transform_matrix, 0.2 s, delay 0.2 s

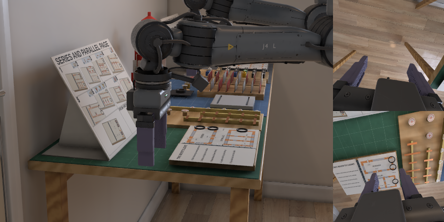R 443 -159 199, 0 0 -100, 0 -100 0, 50. L 429 420 146, 0 0 -100, 0 -100 0, 94. Base. Camera 214 1330 466, 20 -95 -25, -98 -20 0
right matrix: 1.000 0.001 0.004 0.443 0.001 -1.000 0.003 -0.159 0.004 -0.003 -1.000 0.199; gripper: 0.050
left matrix: 1.000 0.000 0.000 0.429 0.000 -1.000 -0.001 0.420 0.000 0.001 -1.000 0.146; gripper: 0.094
base: 0.000 0.000 0.000

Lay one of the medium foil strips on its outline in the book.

right matrix: 1.000 0.000 0.000 0.372 0.000 -1.000 0.000 -0.215 0.000 0.000 -1.000 0.163
left matrix: 1.000 0.000 0.000 0.429 0.000 -1.000 0.000 0.419 0.000 0.000 -1.000 0.146
